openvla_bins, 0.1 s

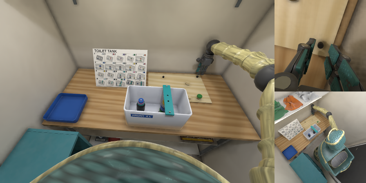R 548 -173 984, 0 66 75, 11 -74 66, 31. Base. Camera 702, 0 -66 -75

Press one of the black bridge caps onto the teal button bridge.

128 128 128 128 128 128 72 128 128 128
